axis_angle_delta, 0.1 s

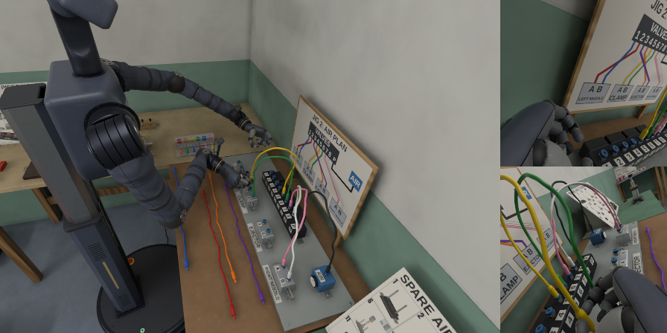R 508 -109 110, 88 -21 -43, -22 -98 3, 0, tips 18 35 107, 19 55 108, 7 44 63, -10 43 56, -22 42 51. L 625 34 145, -28 -81 -52, -92 38 -11, 10, tips 17 -29 106, 17 -65 108, 6 -43 74, -10 -41 66, -21 -39 60. Base. Camera 97 -815 843, 38 68 -63, 89 -46 4

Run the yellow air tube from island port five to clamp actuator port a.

right position: -0.1 -0.1 -0.6; rotation: -0.68 -0.73 0.00 4.7; thumb: 0.1 1.9 -1.1; index: 0.5 -2.0 -1.6; ring: 0.0 0.0 0.0; little: 0.0 0.0 0.0
left position: 0.0 0.0 0.0; gripper: 1.0; thumb: 0.0 0.0 0.0; index: 0.0 0.0 0.0; middle: 0.0 0.0 0.0; ring: 0.0 0.0 0.0; little: 0.0 0.0 0.0
base: 0.0 0.0 0.0
